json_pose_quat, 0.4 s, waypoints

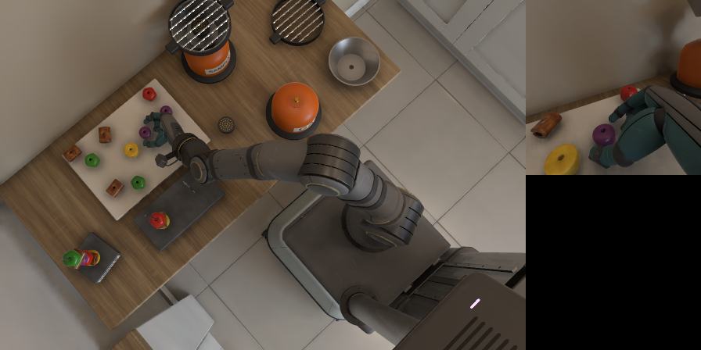R 568 265 29, 51 61 -60, 76 -64 0, 26, tips 13 12 105, 13 64 106, 5 36 62. Base. Camera 182 243 1084, 12 -11 -99, -66 -75 0
{"arm": {"position": [0.568, 0.265, 0.029], "rotation": [0.188, -0.812, -0.377, -0.405], "gripper": 0.026, "thumb": [0.013, 0.012, 0.105], "index": [0.013, 0.064, 0.106], "middle": [0.005, 0.036, 0.062]}, "base": [0.000, 0.000, 0.000]}

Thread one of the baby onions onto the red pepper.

{"arm": {"position": [0.568, 0.266, 0.023], "rotation": [0.189, -0.811, -0.377, -0.406], "gripper": 0.016, "thumb": [0.013, 0.018, 0.105], "index": [0.013, 0.055, 0.106], "middle": [0.005, 0.036, 0.063]}}
